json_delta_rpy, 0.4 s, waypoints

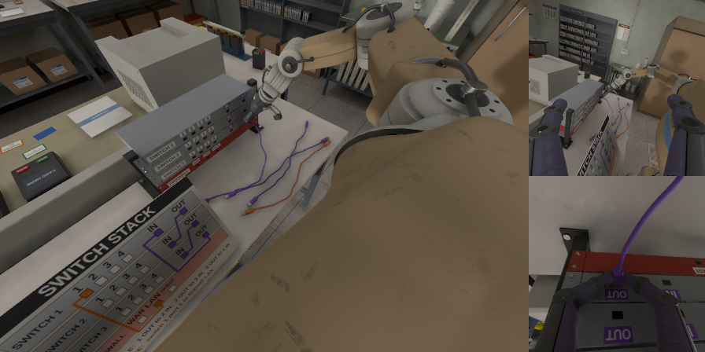R 498 -481 919, 50 10 -86, -9 99 7, 8, tips 0 -12 145, 0 13 146. L 318 179 1325, 20 -98 -7, -93 -21 30, 126, tips 0 75 146, 0 -74 147. Base. Head -50 56. Camera 63 -55 1415, 36 -43 -83, -77 -64 0

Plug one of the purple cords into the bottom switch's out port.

{"right": {"position": {"x": -0.8, "y": 0.0, "z": 2.8}, "rotation": {"roll": 0.1, "pitch": 0.1, "yaw": 0.0}, "grip": 0.22, "thumb": {"thumb_x": 0.0, "thumb_y": -10.7, "thumb_z": 0.3}, "index": {"index_x": 0.0, "index_y": 9.7, "index_z": 0.3}}, "left": {"position": {"x": 0.4, "y": 0.3, "z": -0.3}}, "base": {"forward": 0.2, "left": 0.0, "turn_left": 0.0}}
